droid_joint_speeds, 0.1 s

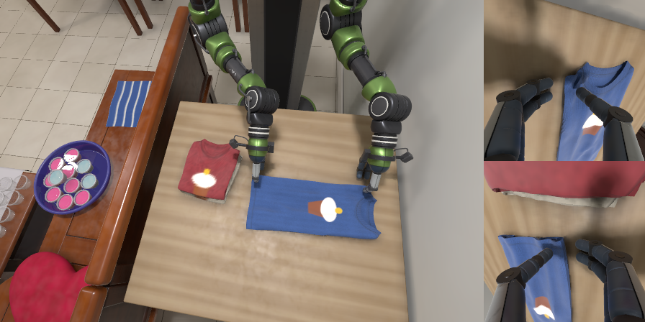R joints -40 -5 104 -40 -52 -133, 490 9 790, 34 2 -94, -94 -6 -34, 34, tips 0 -26 146, 12 25 146, -12 25 147. L joints 24 -18 116 26 -43 149, 465 338 791, 33 2 -94, 94 6 33, 35, tips 0 26 146, 12 -25 147, -12 -25 147. Torso joints 595. Camera 754 80 1559, -35 -15 -92, -20 98 -9

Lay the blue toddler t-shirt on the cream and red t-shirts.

[0.00, -0.01, 0.05, 0.10, -0.10, -0.08, 0.69, 0.000, 0.000, 0.000, 0.000, 0.000, 0.000, 0.000, 0.000, 0.000, -0.02, 0.00, 0.04, -0.10, -0.11, 0.09, 0.68, 0.000, 0.000, 0.000, 0.000, 0.000, 0.000, 0.000, 0.000, 0.000, 0.000]
